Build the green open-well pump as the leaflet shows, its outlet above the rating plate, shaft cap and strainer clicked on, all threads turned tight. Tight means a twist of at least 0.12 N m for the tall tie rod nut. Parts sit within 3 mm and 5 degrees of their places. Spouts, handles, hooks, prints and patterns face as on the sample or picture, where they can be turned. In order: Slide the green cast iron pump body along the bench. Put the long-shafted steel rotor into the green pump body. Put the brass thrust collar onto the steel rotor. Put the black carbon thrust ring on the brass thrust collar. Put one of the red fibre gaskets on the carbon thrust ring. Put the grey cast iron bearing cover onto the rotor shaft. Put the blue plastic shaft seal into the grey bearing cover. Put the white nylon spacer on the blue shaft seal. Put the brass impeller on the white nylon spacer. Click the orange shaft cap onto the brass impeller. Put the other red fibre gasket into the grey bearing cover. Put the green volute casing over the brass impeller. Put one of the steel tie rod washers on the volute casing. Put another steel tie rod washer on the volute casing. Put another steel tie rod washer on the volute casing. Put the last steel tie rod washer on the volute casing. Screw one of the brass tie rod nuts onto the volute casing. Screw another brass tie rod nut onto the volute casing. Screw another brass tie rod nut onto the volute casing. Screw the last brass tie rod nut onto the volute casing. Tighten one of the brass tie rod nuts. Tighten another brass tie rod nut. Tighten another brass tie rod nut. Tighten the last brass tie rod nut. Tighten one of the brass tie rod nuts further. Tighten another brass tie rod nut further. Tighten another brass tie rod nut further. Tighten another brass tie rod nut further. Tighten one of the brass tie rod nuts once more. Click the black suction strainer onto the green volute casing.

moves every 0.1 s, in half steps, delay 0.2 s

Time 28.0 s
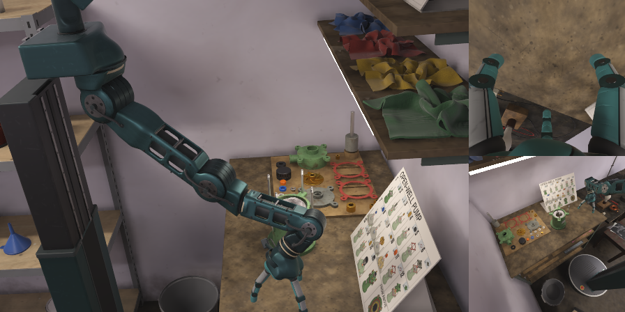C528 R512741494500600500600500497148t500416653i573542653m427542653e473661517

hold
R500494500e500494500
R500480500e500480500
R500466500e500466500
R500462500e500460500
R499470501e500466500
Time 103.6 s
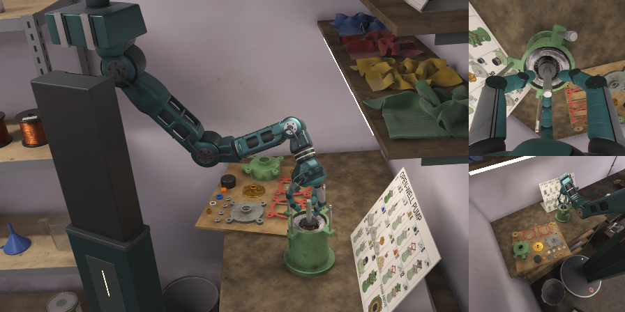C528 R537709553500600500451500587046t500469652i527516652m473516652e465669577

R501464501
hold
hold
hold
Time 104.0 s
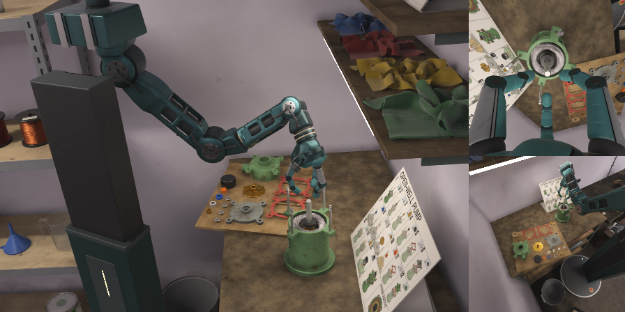C528 R537695553500600500451500587047t500468652i528516653m473516652e469665577

R501490513500496500500t500494501i505503500m494503501
R500482531500492500500t500488501i510506500m489506501
R500484559500486500500t500484500i514508500m486508500
R500494585500482500500t500483500i515509500m485509500
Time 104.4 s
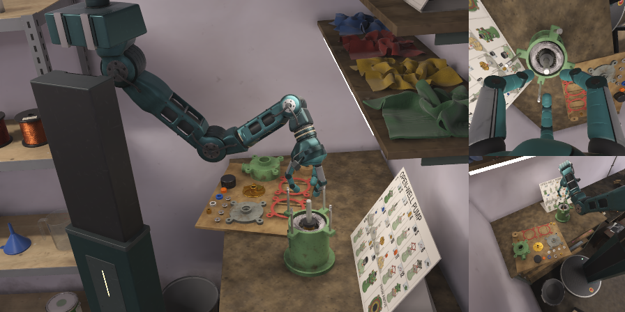C528 R537693556499600500448499586058t500462653i533519653m468519653e469665578

R503504602500478500500t500483500i515509500m484509500
R502510609500476500500t500483500i516509500m484509500
R502514609500476500500t500483500i516509500m484509500
R503516610500476500500t500482499i516509499m484509499
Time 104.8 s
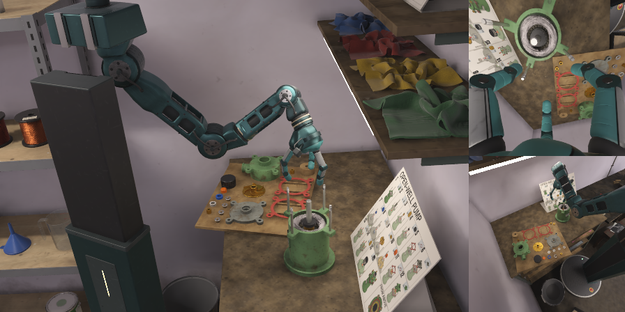C528 R537693573499600500438500578097t500443653i549528653m451528653e468666585

R502518609500476500500
R502520609501476499500
R502520609503476500500
R502522609501476501500
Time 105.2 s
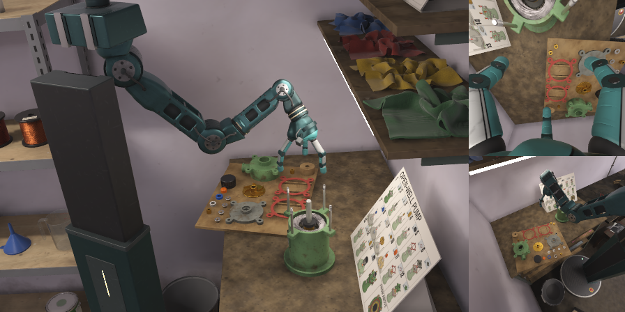C528 R537696596500600499425500566136t500423652i566538652m434538652e466668595

R503524607500478500500
R503526607501478499500
R503528607501476499500
R502532606501476499500
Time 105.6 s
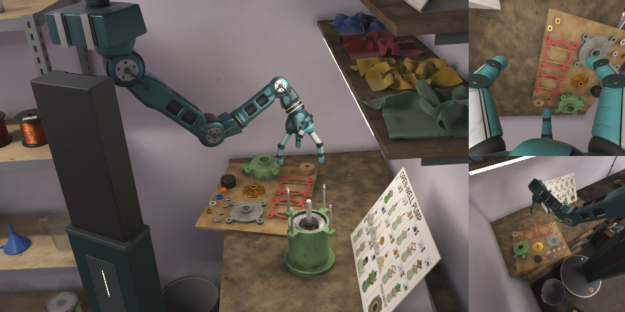C528 R537701619499600499415500553138t500422652i567539652m433539652e465666605

R502536603501478499500
R500540599500478500500
R502548589500480500500
R502554572501484499500
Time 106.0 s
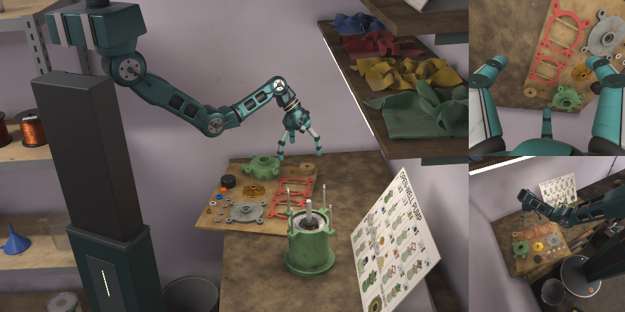C528 R538709641500600499407500538138t500422652i567539652m433539652e465663614

R502550544503490500500
R501538521
R500520506501498499500
R500508500
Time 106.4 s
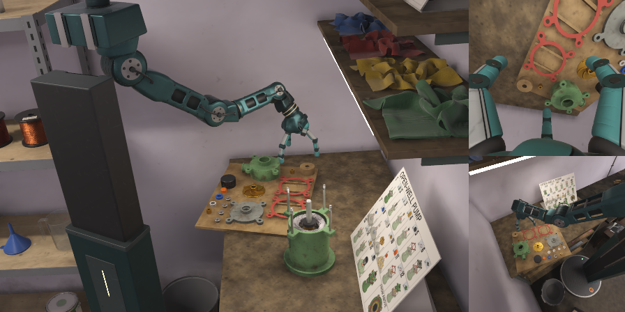C528 R538719654499600499404499528138t500422652i567539652m433539652e466657622

hold
hold
hold
R500508500e500508500
R500520500e500520500
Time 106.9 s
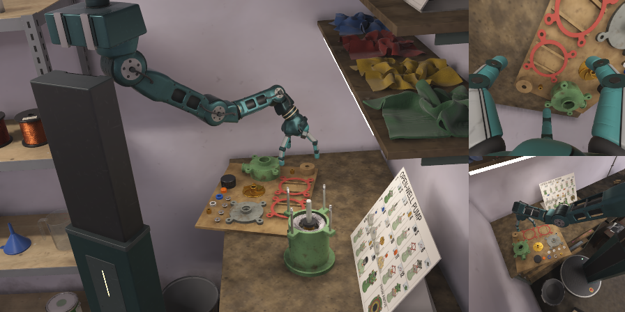C528 R538721654500600500404500527138t500422652i567539652m433539652e466657622

R500536500e500534500
R500546500e501540501
R500550500e501540501
R500546500e501540501
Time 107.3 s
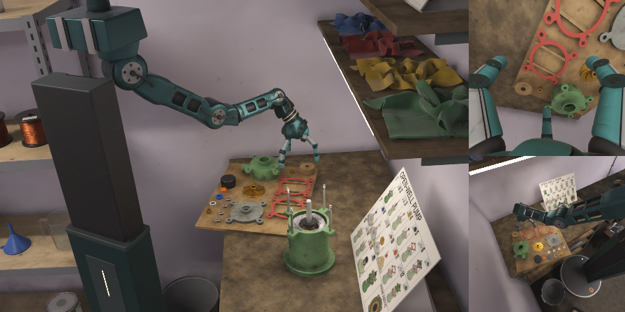C528 R538725654500600500404500527138t500422652i567539652m433539652e466660622

R500542500e500540500
R500540500e500540500
R500540500e500540500
R500538500e500542500
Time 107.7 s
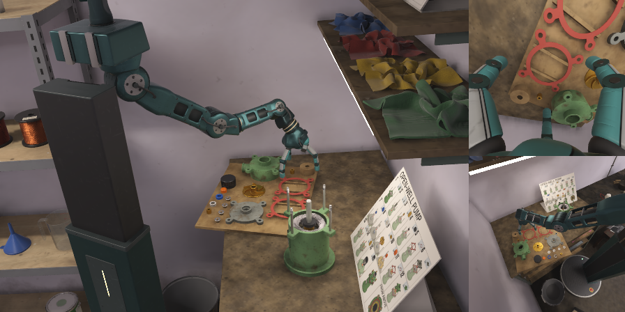C528 R538735654500600500404500527138t500422652i567539652m433539652e467669622

R500540500e500542500
R500540500e500542500
R500540500e500542500
R500534500e500544500
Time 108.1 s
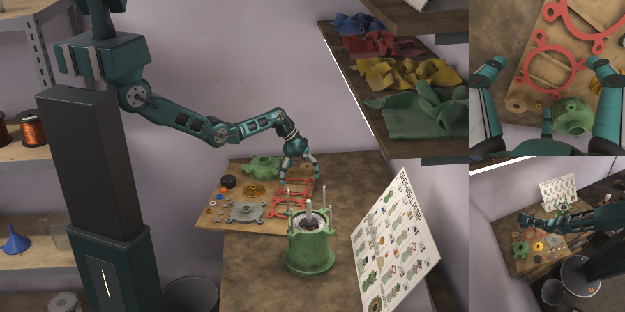C528 R538743654500600500404500527138t500422652i567539652m433539652e467677622

R499524501e499538499
hold
R500500500
hold
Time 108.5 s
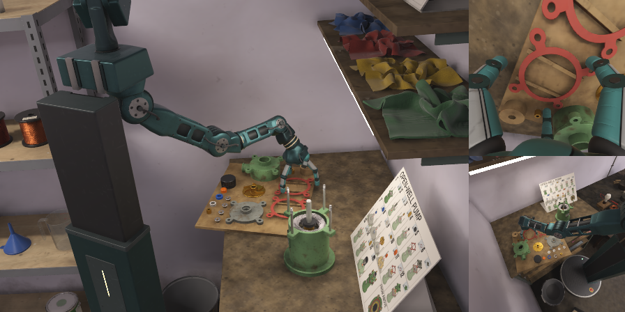C528 R538751654500600500404500527138t500422652i567539652m433539652e466686622

hold
hold
hold
hold
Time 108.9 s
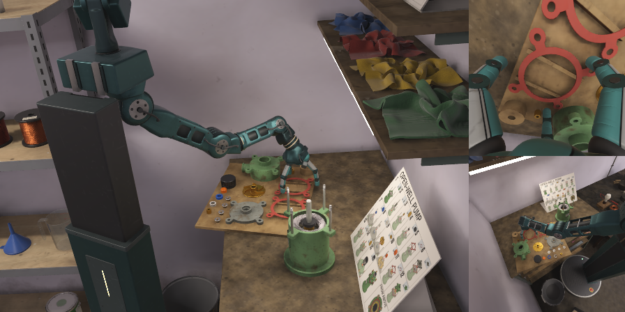C528 R538751654500600500404500527138t500422652i567539652m433539652e466687622

hold
R497510500
R494518500
R496522501
R499518501
R500512500
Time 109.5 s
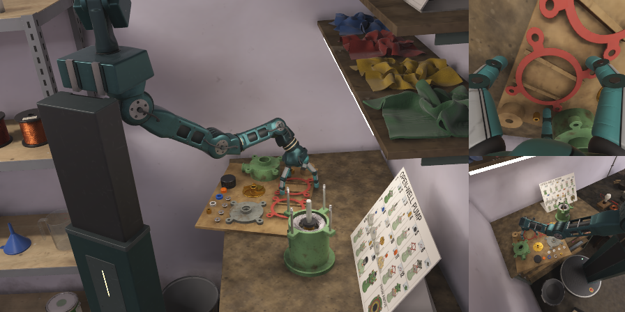C528 R537753654500600500404500527138t500422652i567539652m433539652e466687622

R500508500
hold
hold
hold
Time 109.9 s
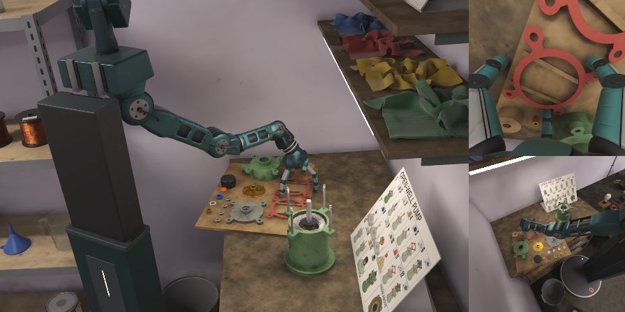C528 R537755654500600500404500527139t500422652i567539652m433539652e466686622

hold
Rm499500501
R500502500i500500501
hold
R500504500
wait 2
R497504500t500506501i496498500m504498500
R493504501t500511501i491495500m509495500
R493504501t500507500i496498500m504498500
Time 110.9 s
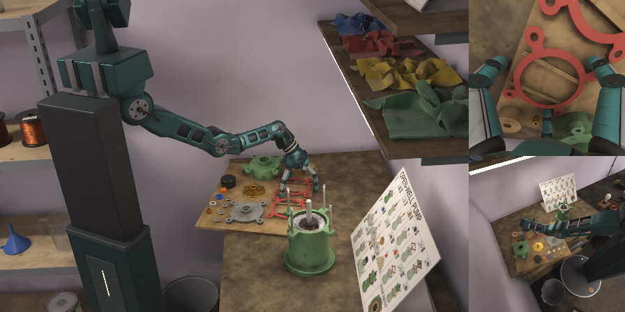C528 R537755654500600500404500527140t500422652i568539653m432539653e467686623

Rt500502501i495497502m505497502
Rt500505501i491495502m509495502
Rt500507501i488493502m512493502
hold
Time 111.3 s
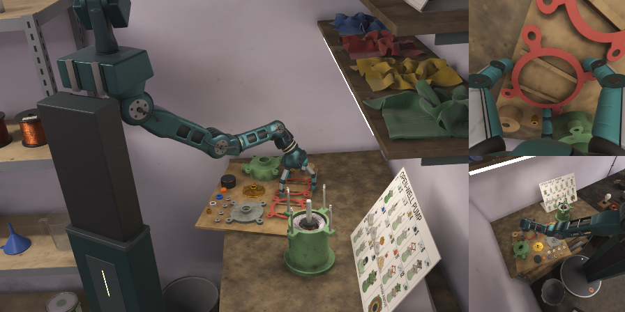C528 R536755655500600500404500527127t500430653i563536653m437537653e466687622

Rt500506500i489493501m511494501
Rt500506500
Ri488493501m511493501
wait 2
Ri489494501
R500498500e496498499
R500484500e496484499
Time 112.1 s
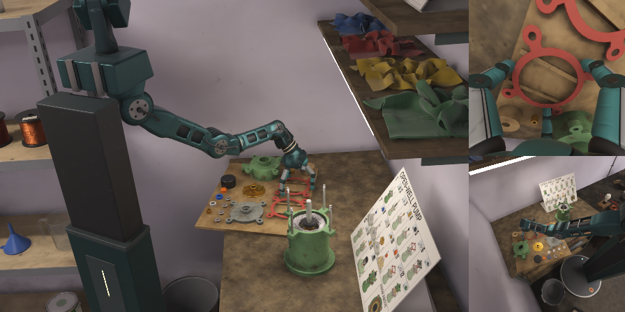C528 R536755655499600500404499527119t500434653i560534653m440535653e466687622

R500466500e496470499
R500450500e496462499
R497450500e499460499
R497452500e499458499
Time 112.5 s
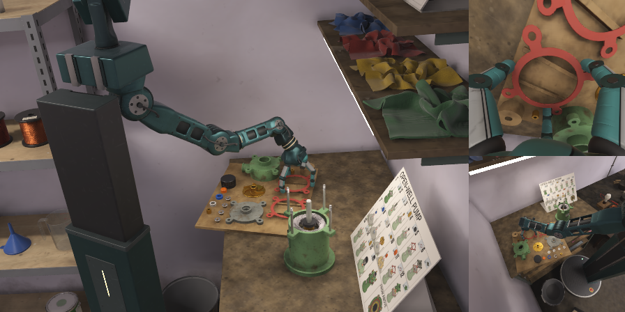C528 R536749655500600500404500527119t500434653i559534653m440535653e465682622

R500458500e500456500
R501458501e500458500
R500460500e500460500
R500458500e499460499
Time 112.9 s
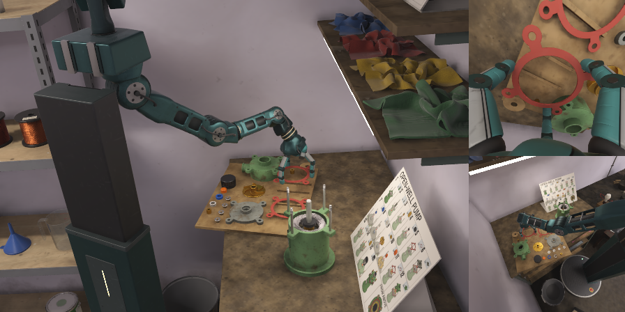C528 R536740655500600500404500527119t500434653i559534653m440535653e465675622

R500460500e500460500
R500462500e500460500
R500462500e500460500
R500466500e500460500
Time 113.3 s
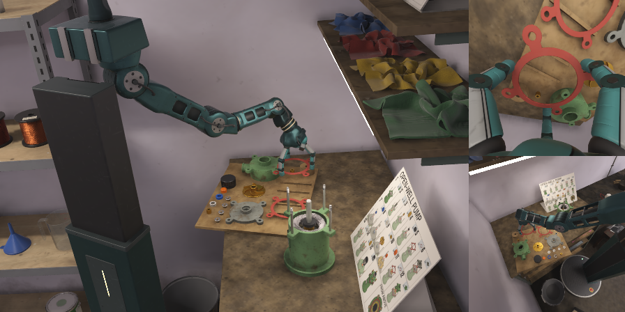C528 R536732655500600500404500527119t500434653i559534653m440535653e465667622

R500476500e501460501
hold
hold
hold
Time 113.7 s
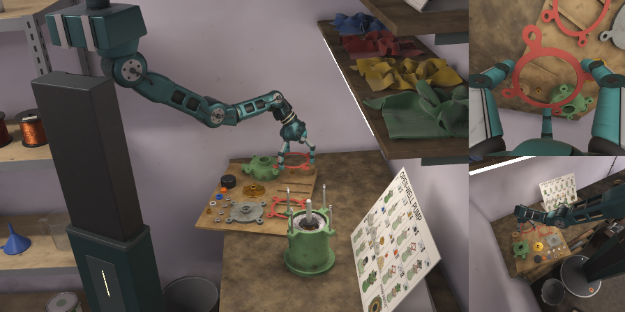C528 R536726655500600500404500527119t500434653i559534653m440535653e466658622

hold
R500500500
R500494497
R500476494
R500458483500506500500
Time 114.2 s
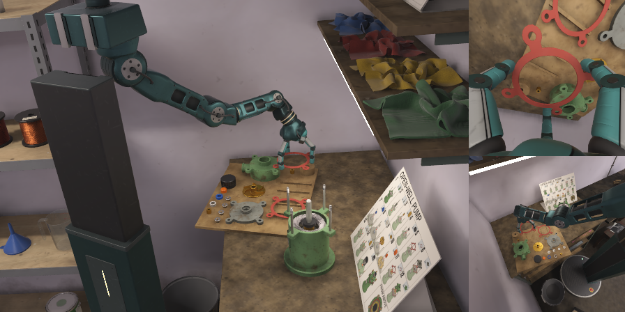C528 R536726655500600500404500527119t500434653i559534653m440535653e466658622

R500444460500514500500
R503440438500522500500
R504440419500530500500
R504446408499534501500
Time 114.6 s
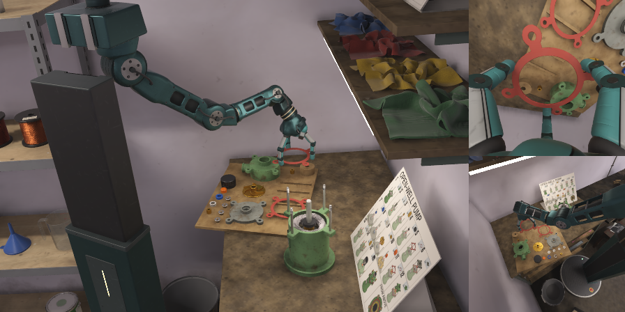C528 R536718651500600500405500532119t500434653i559534653m440535653e464660620

R502454401499536501500
R504460400500536500500
R504464400500536500500
R504466400499536501500
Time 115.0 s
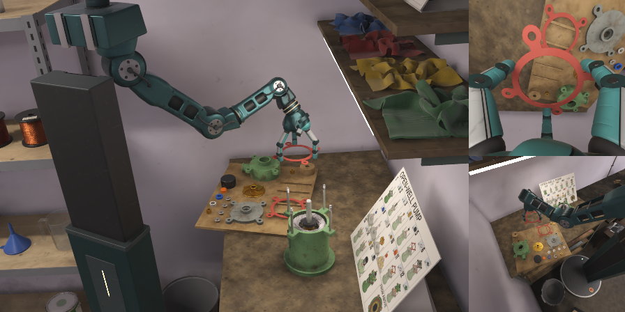C528 R537707632500600500415500553119t500434653i559534653m440535653e465664612

R504468400499538501500
R504470400499538501500
R504472402499536501500
R504474400499536501500
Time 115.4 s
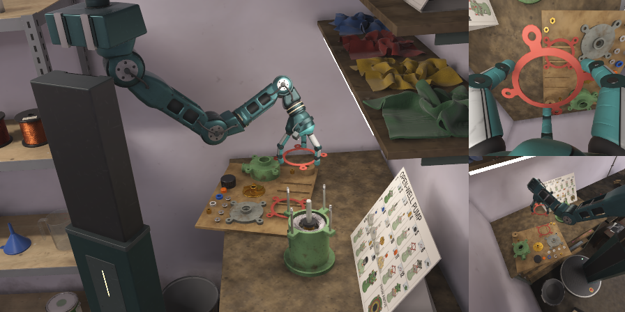C528 R538700611500600500432500574119t500434653i559534653m440535653e467665604

R504476400500536500500
R504476400500536500500
R502478401500536500500
R502480401499536501500
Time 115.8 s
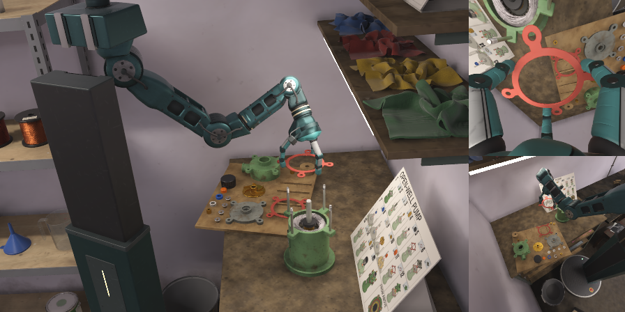C528 R539695590500600501454499589119t500434653i559534653m440535653e471663595

R502484401497538500500
R504488402497536500500
R502494412500532500500
R503504429500526500500
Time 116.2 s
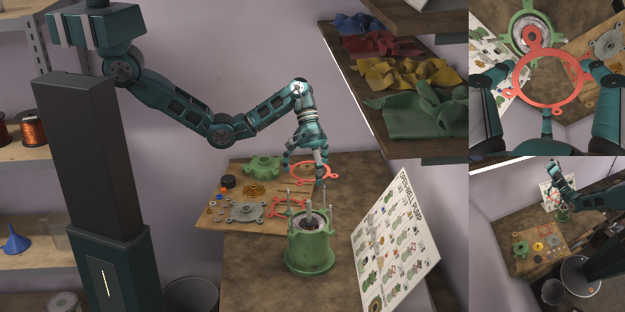C528 R540690569500600500479500598119t500434653i559534653m440535653e476659586

R503516455500516500500
R501520479500508500500
R500512494
hold
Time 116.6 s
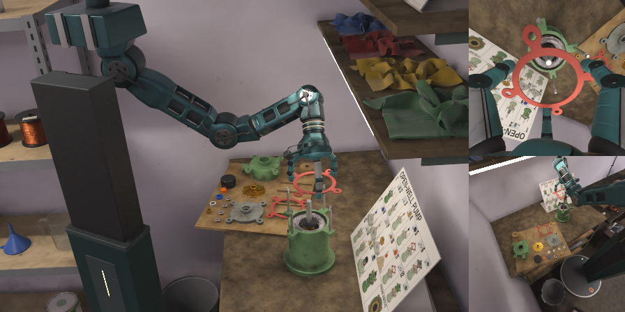C528 R541691554500600501498499600119t500434653i559534653m440535653e479655578

R499500501497500500500
hold
hold
hold
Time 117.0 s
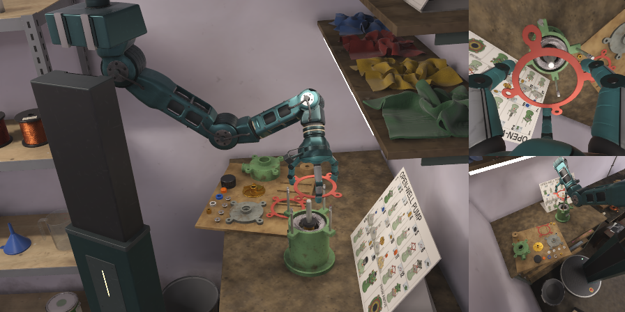C528 R541693553500600500500500600119t500434653i559534653m440535653e478656578

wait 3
R500498500
hold
R500498500
hold
hold
R486508500501500499500
R473518499503502497500
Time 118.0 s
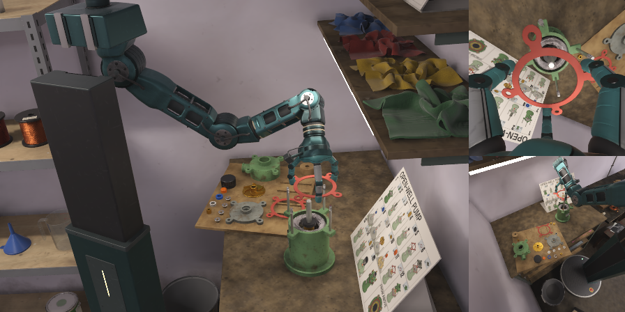C528 R541693553500600500499500600119t500434653i559534653m440535653e479656578

R473528499
R482528499
R490524499
R497518500
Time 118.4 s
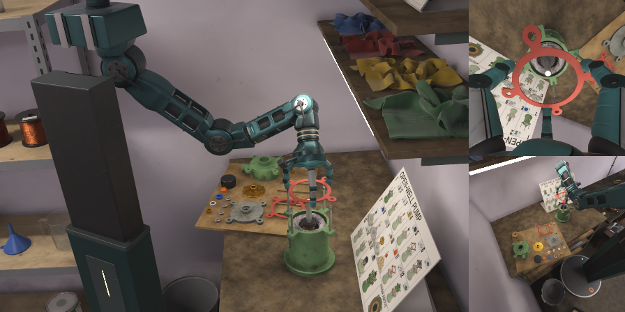C528 R537697553501600501500499600119t500434653i559534653m440535653e475660578

R501512499
R500512500
R500518500i489495501m510493501
R499532501i489495501m510493501
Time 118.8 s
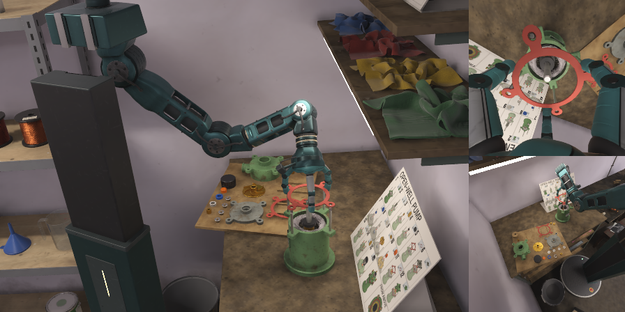C528 R536700553501600501500499600119t500434653i559534653m440535653e473662578

R499550501i489495501m510493501
R500564500i489495501m510493501
R501568501i489495501m510493501
R500564500i489495501m510493501
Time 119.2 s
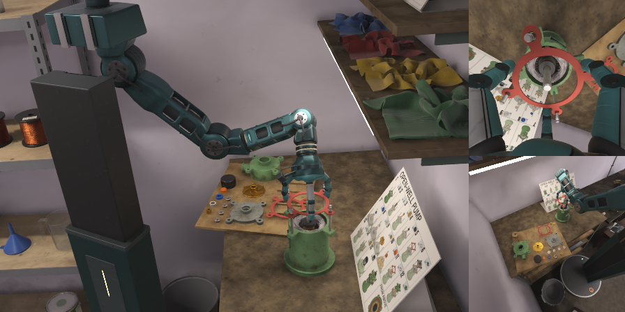C528 R536710553501600501500499600119t500434653i559534653m440534653e471664578

R500550500i489495501m510493501
R500534500i489495501m510493501
R500516500i489495501m510492501
Ri489495501m510492501
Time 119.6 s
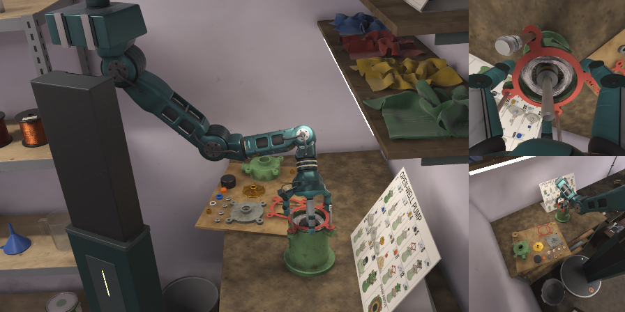C528 R536721553501600501500499600119t500434653i559534653m440534653e470665578

Rt500507500i489495501m510493501
Ri489495501m510493501
Rt500505500i492496501m507494501
R500502500t500501500i497499500m502498500
Rt500499500i501500500m499500500
Rt500499500i501501500
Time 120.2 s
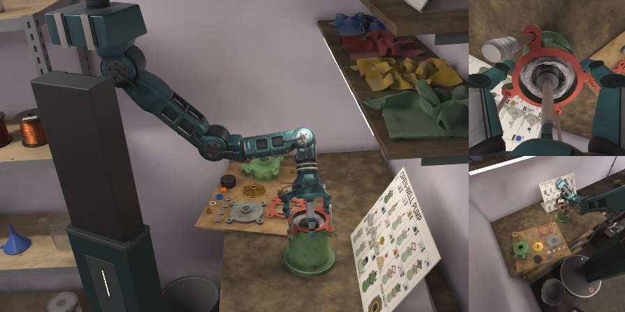C528 R536722553501600501500499600119t500434653i560534653m440534653e470665578

Rt500498500i502501500m499501500
Rt500497500i502501500m498501500
R500498500i502501500m498501500
R500486500
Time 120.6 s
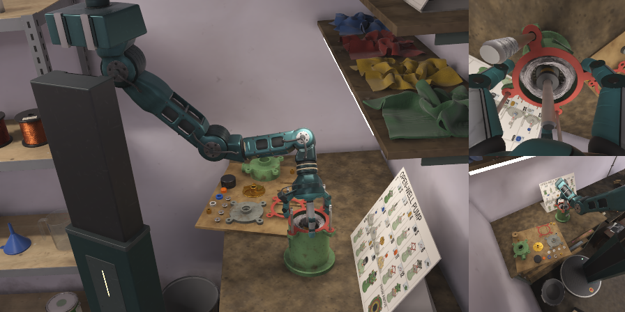C528 R536722553501600501500499600123t500432653i561535653m439535653e470665578

R500470500t500499500m501500500
R500450500t500497500m499500500
R499432501t500497500
R500418500
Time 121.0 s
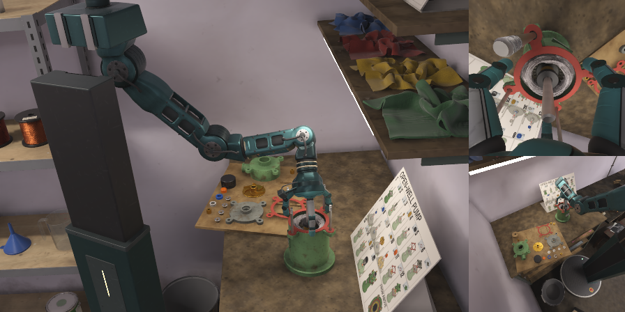C528 R536719553501600501500499600127t500430653i563536653m437536653e470665578

R500412500t500499500
R500422500
R500438500
R500466500
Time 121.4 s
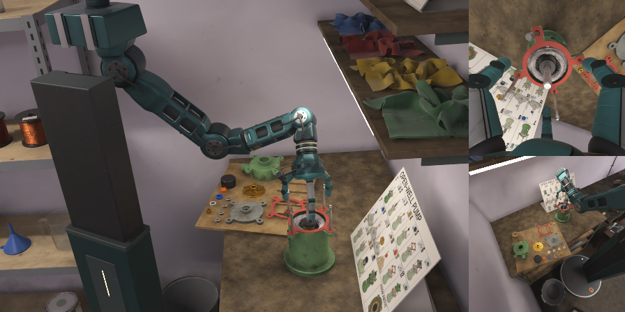C528 R536701553501600501500499600130t500427653i563536653m437537653e473662578

R500488500
hold
hold
hold
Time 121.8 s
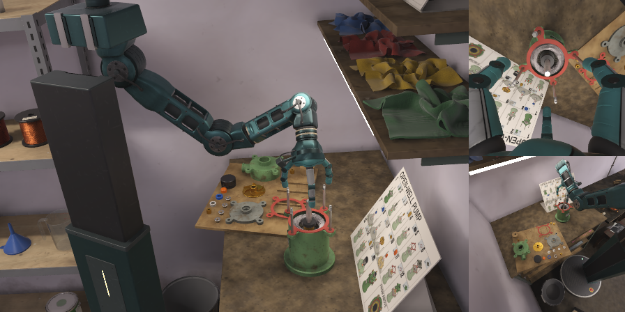C528 R536695553501600501500499600130t500426653i563536653m437537653e474661578

R496486510500496500500t500503500i499499500m501499500
R492472523499488499500t500509500i494496500m506496500
R485470541499478499500t500512500i491495500m509495500
R475478559500470500500i491495500m509495500
R465490578500464500500t500506500i491495500m509495500
